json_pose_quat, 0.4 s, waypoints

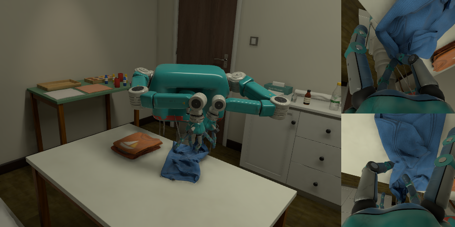R 479 12 109, 0 -2 -100, -89 -45 1, 28, tips 0 -21 123, 96 0 108, 0 21 123, -96 0 108. L 308 61 73, -6 -33 -94, 89 -44 9, 0, tips 0 4 123, 76 0 121, 0 -8 121, -85 0 118. Base. Camera 1594 -90 655, -94 -1 -33, -2 100 3
{"right": {"position": [0.479, 0.012, 0.109], "rotation": [0.009, 0.850, -0.526, 0.008], "gripper": 0.028, "thumb": [0.000, -0.021, 0.123], "index": [0.096, 0.000, 0.108], "middle": [0.000, 0.021, 0.123], "ring": [-0.096, 0.000, 0.108]}, "left": {"position": [0.308, 0.061, 0.073], "rotation": [0.128, 0.840, 0.515, -0.116], "gripper": 0.000, "thumb": [0.000, 0.004, 0.123], "index": [0.076, 0.000, 0.121], "middle": [0.000, -0.008, 0.121], "ring": [-0.085, 0.000, 0.118]}, "base": [0.000, 0.000, 0.000]}

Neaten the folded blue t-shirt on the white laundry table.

{"right": {"position": [0.487, 0.041, 0.071], "rotation": [0.019, 0.932, -0.363, 0.005], "gripper": 0.029, "index": [0.097, 0.000, 0.108], "ring": [-0.097, 0.000, 0.108]}, "left": {"thumb": [0.000, -0.018, 0.106], "index": [0.075, 0.000, 0.122], "middle": [0.000, 0.019, 0.100], "ring": [-0.086, 0.000, 0.117]}}
